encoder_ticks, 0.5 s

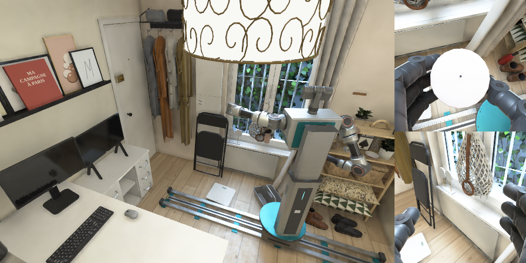R joints -35 25 -25 126 -33 -6 128, 397 -152 945, 85 49 -18, 50 -87 0, 100, tips 0 -60 145, 23 58 147, 0 58 147, -23 58 147. L joints 90 54 -113 137 -142 52 -26, 428 150 977, 49 -38 -79, -62 -79 0, 50, tips 0 33 144, 23 -29 146, 0 -34 146, -23 -29 146. Torso joints 790. Base. Camera -1358 793 2060, 86 3 -51, 3 -100 -1
1647,2328,1767,3486,1669,1981,3502,100,0,-60,145,23,58,147,0,58,147,-23,58,147,3072,2661,758,3603,427,2640,1749,50,0,33,144,23,-29,146,0,-34,146,-23,-29,146,790,0,0,2048

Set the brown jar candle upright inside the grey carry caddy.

1648,2326,1767,3485,1668,1980,3501,100,0,-60,145,23,58,147,0,58,147,-23,58,147,3073,2663,757,3603,428,2638,1748,35,0,4,135,23,-13,142,0,-17,142,-23,-13,142,790,-37,-101,1984
